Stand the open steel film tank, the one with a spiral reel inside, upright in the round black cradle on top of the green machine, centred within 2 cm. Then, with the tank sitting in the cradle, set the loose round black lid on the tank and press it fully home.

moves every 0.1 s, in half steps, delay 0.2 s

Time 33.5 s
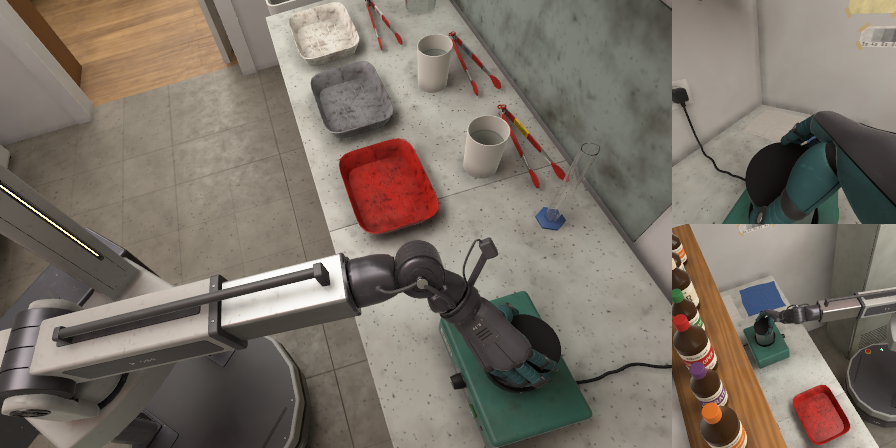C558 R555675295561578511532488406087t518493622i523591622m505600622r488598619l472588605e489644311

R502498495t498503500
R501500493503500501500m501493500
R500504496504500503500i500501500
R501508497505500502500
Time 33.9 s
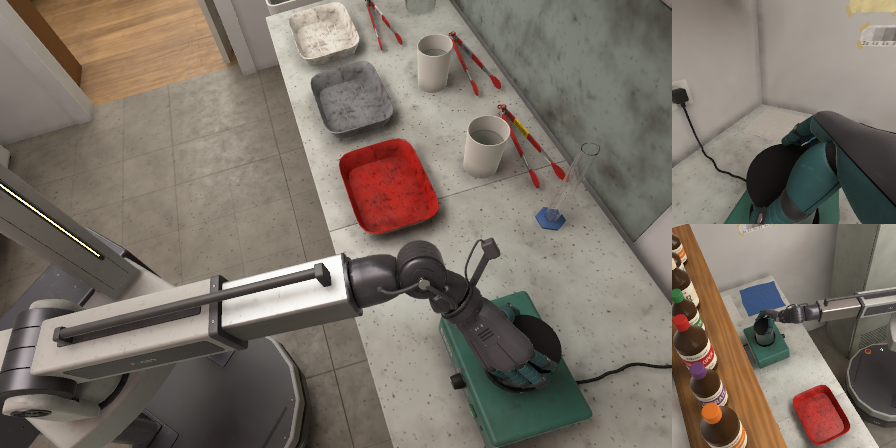C558 R556674294561579511532489406087t517493622i521591622m503599623r488598619l472588605e489644310

R501510497505500502500
Rt498502500
hold
hold
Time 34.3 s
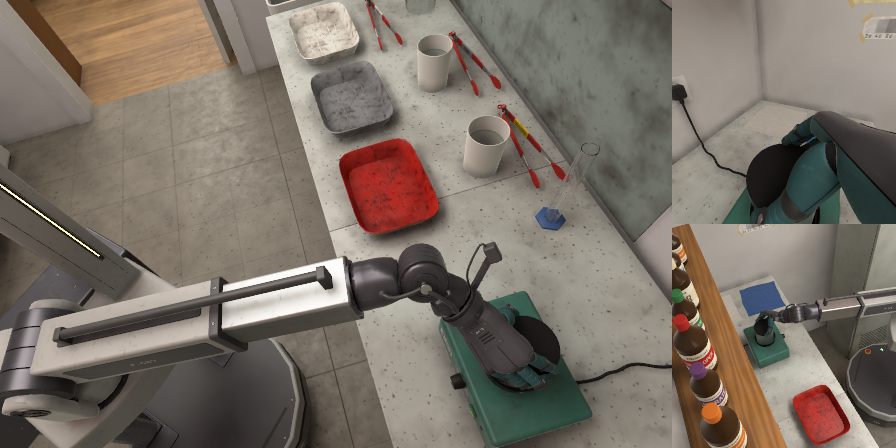C558 R556676294560579514532492406088t517493622i521592622m504599622r488598619l472588605e489644309

R501502497t499502500m500495500
Rt500501500m500499500
Rt500499500m500501500r500501500
Ri500501500l500501500
Rt499499500i500502500m500501500r500502500l500502499
Rt500499500m500501500
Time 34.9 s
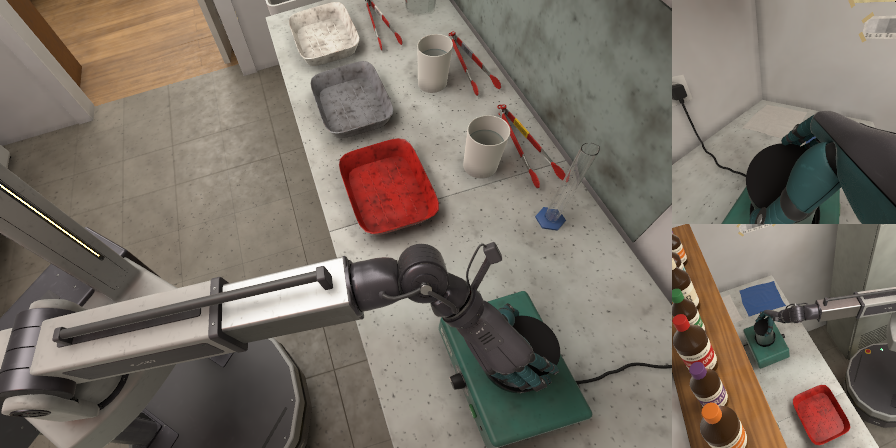C558 R556676294560579514533492406089t518492622i521592622m503600622r488599619l472588605e489644309

Rt500496499i500504499m500503500r500504500l500503499
Rt499493498i500509498m500506500r500504501l500507497
Rt498491496i500515495m501508498r500507498l501508496
Rt497494496i500514494r500507497l500512493
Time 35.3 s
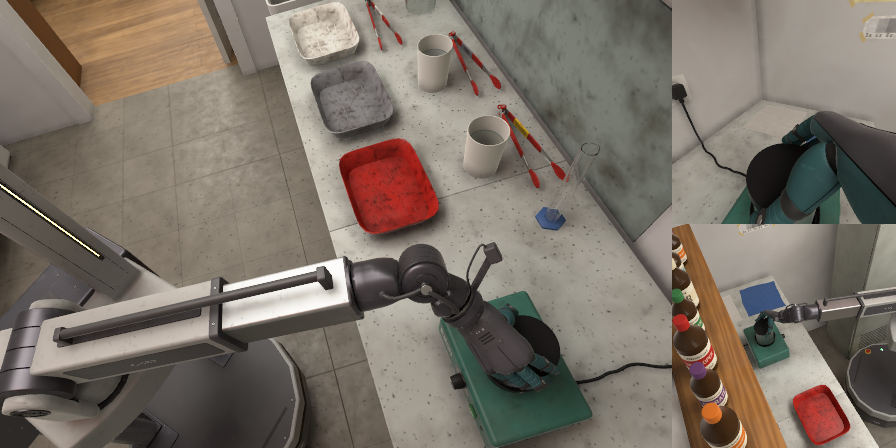C558 R556676294560579514533492406093t517490622i522594622m503602622r487601619l472590604e490644309

Rt499498498i500507496
Rt500501500i500501499
R499496498t501502501l500503498
R499484498497500504500t501503501
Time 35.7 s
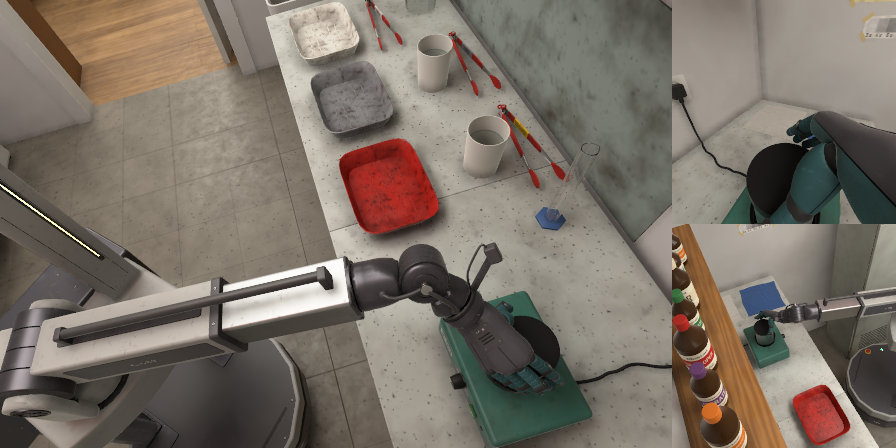C558 R556676294560579514533492406093t515482617i522610616m504610620r487610617l472603597e490644309

R502472499493500508500t500502501
R504470503490500512500
R505474504489500514500
R504486503
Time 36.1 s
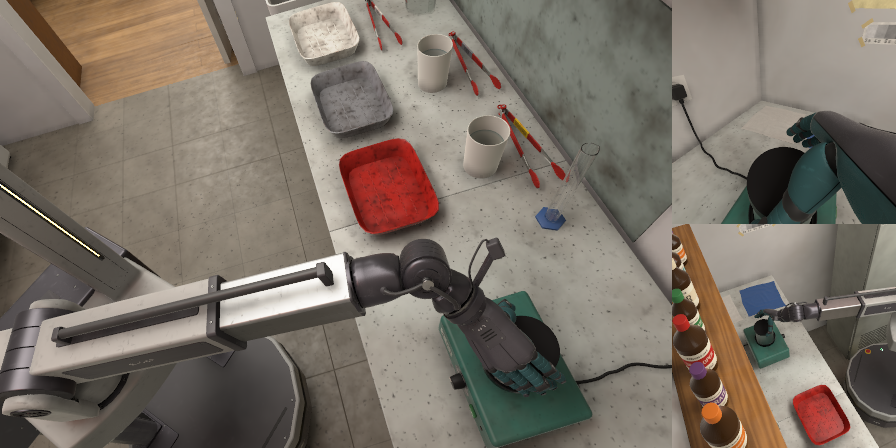C558 R556673294557581512533491406093t516485619i522609616m504610620r487610616l472606596e491641310

hold
R501500497500500500500
hold
Rt500502501i500497502m500498501r500499501l500495503
Rt500505503i500494503m500494503r500496503l500493505
Rt500508503i500491504m500491503r500493503l500491505
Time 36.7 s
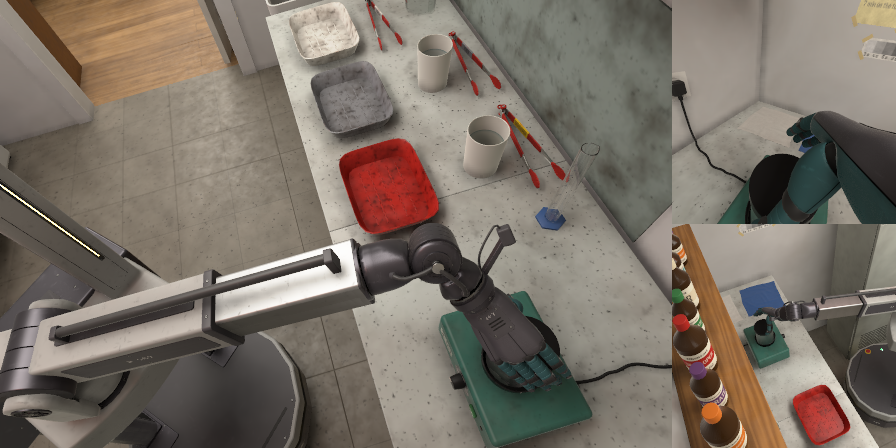C558 R556670295552585508533488406093t515485619i522609616m504610620r487610616l472606595e494637312

Rt500510502i500490503m500490502r500490502l500493504
Rt500509501i499490503m500490501r500489500l500495503
Rt500506500i499490502m500489500r500489500
Rt500504500i500497501m500490500r500490500l500497501
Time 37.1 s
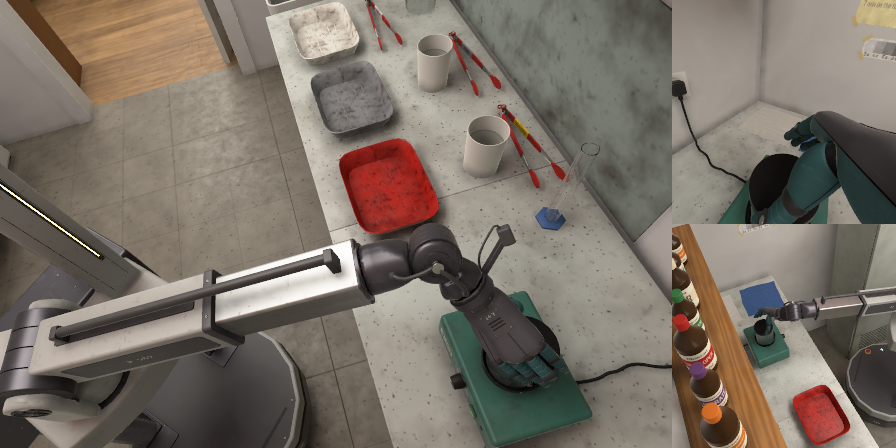C558 R556670295552585508533488406093t515493622i522599620m504601623r487603620l472597601e494637312

Rt500506499i500498500m500497499r500495500l500496502
Rt500509500i500496501m500497500r500496500l500497501
Rt500504500i500492501r500497500l500497501
Rt501516500i500487501m500493500
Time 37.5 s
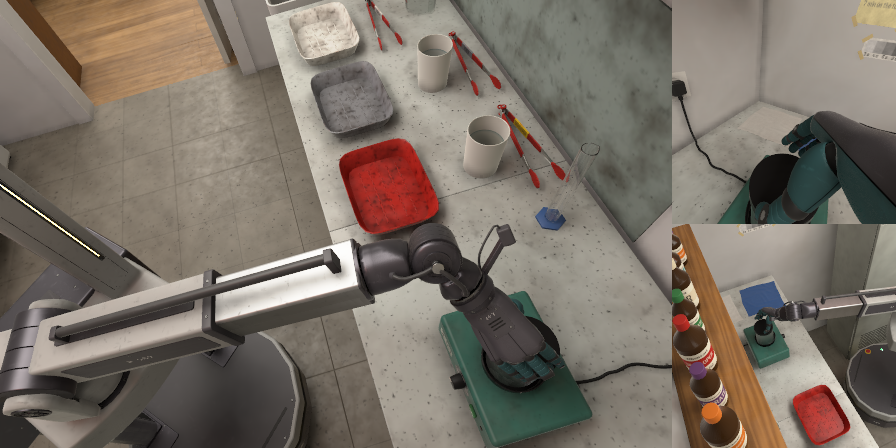C558 R556670295552585508533488406075t515501622i521592622m504590623r488591620l472592603e494637312

Rt500500499i500499500m500499500
Rt500501500i500502500m500499500
Rt499495500i500506500m500502500
R499500498
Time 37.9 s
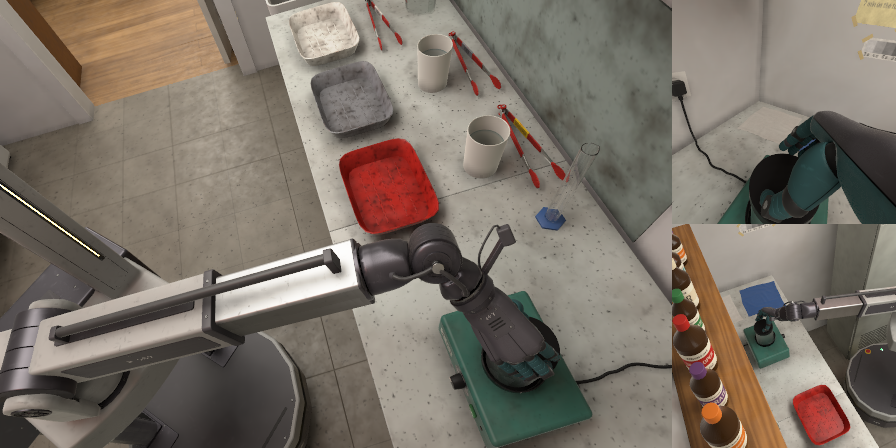C558 R556670295552585508533488406056t516512622i521582623m504586623r488588620l472589604e494637312

R499508498
R501518497
R501520497
R501520497
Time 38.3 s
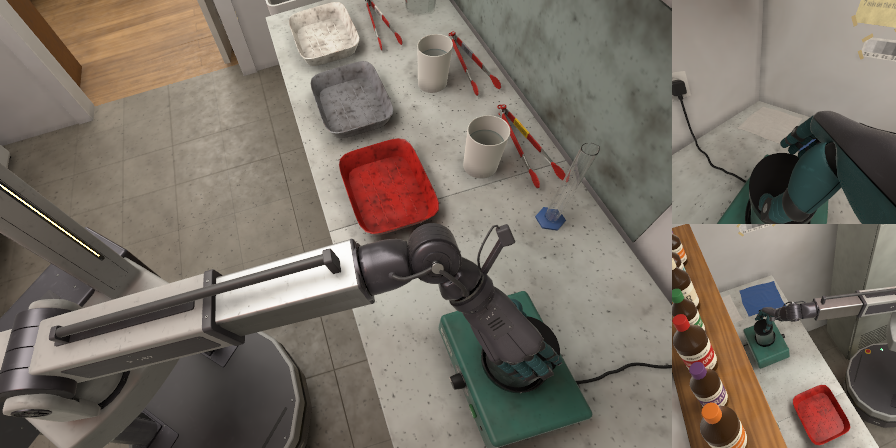C558 R556671295552585508533488406065t515508622i521587623m504587623r488588620l472589604e493637312

R501528497
R504532498t496499500
R507530496t494498500
R509526495t491497501
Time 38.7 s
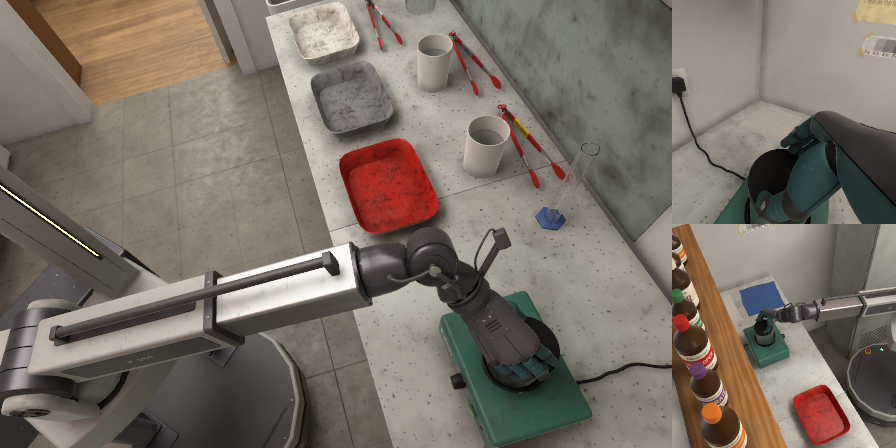C558 R556673295553585508533488407063t520509622i521588623m504587623r490589619l472589604e493640312

R509514495t490497501
R508502498t489497501r496497501
R505488497t489497500r496498501
R504478498500500500500t490497500r496498500
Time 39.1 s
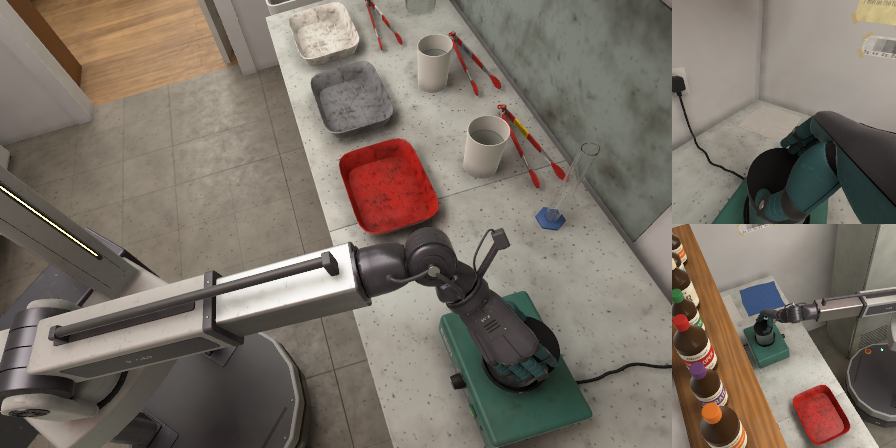C558 R556673295552585507533488407064t520509622i521588623m504588623r490589619l472589604e493640312

R499480498t495499500r499500500
Rt503501500r501501500
Rt506502500
hold
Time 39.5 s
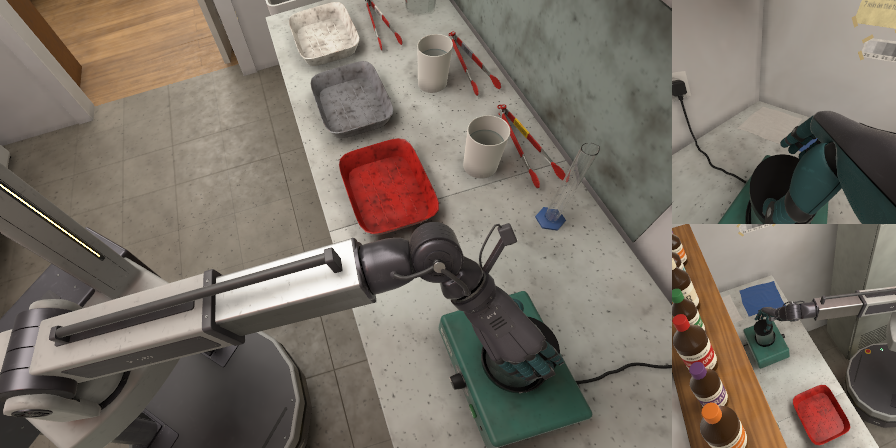C558 R557669295552585508533488406067t509506622i521588623m504588623r485587620l472589604e494636313

R498494496t503498500i500502500m500503500r501503500l500502500
R490476494504500500500t501494500i500506499m500506500r501507500l500505498
R478456493506500499500t501491500i500509498m500509500r500509500l500507497
R469440492508500498500t500489500i500510498m500510500r500508500l500507497
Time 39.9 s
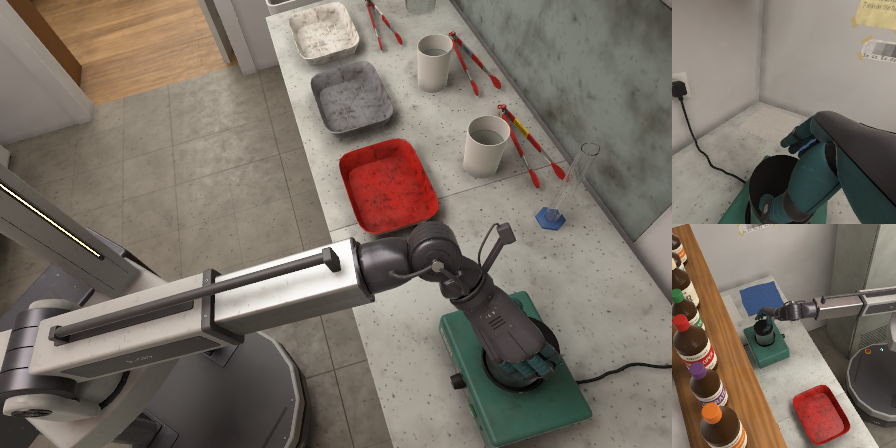C558 R556669295552585508533488406066t514507622i521588623m504588623r487588620l472590604e493636313

R464430492512500498500t500489500i500510497m500511500r500510500l500507496
R464428492512500498500t500489498i500510496m500511498r500509499l501505497
R468432490511500499500t500489496i500511495m500511496r500512496l501507496
R472444490508500498500t499491496i500511495m500509496r500509496
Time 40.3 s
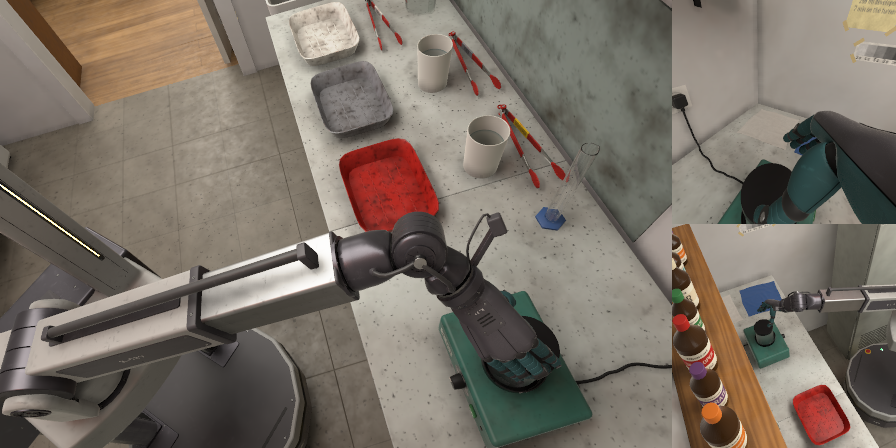C558 R550656294553584513533494406090t515495622i521599620m504600623r487600620l472598600e487625310

R480458492506500499500i500507496r500507496l500505497
R489478497t500497499r500503498l499504497
Ri500499499l499504497
hold
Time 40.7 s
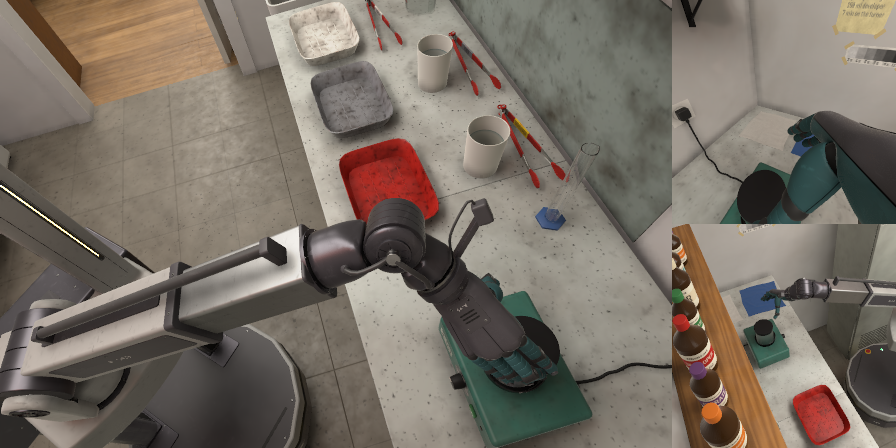C558 R544644293554582519533500406093t514483618i521612615m504612619r487612616l473605596e481613306

hold
hold
hold
hold
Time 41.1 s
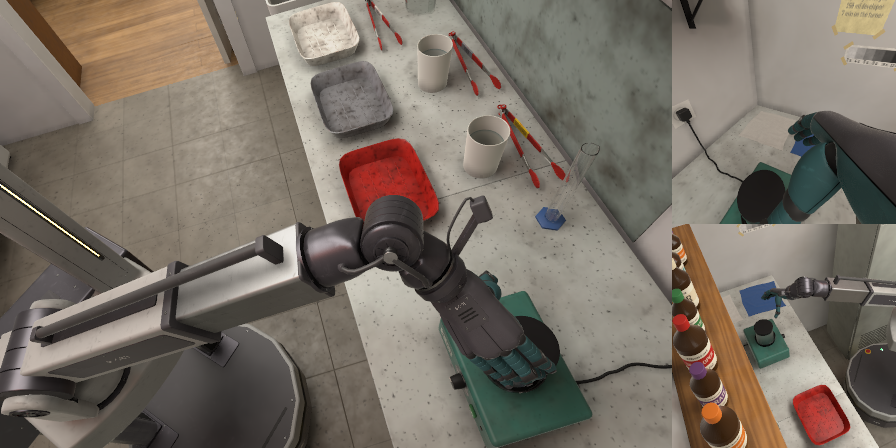C558 R543643293554582519533500406093t515482618i521611614m504613619r487613615l472609593e481613306

hold
hold
hold
hold
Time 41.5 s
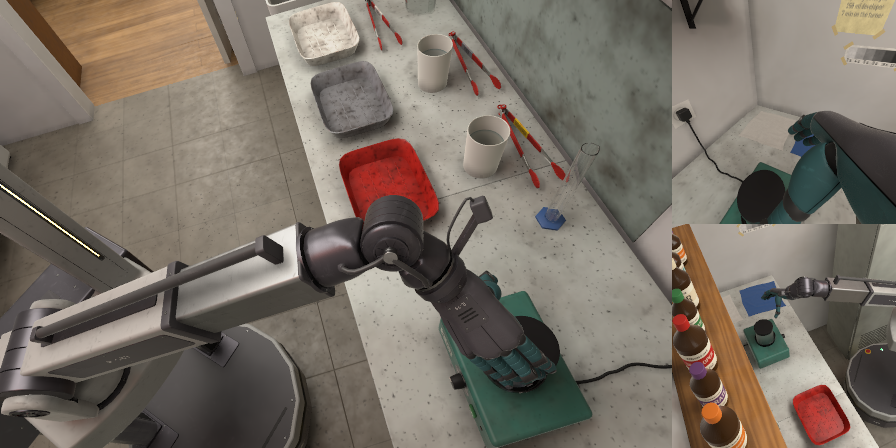C558 R543643293554582519533500406093t515482618i521611614m504613619r487613615l472609593e481613306

done
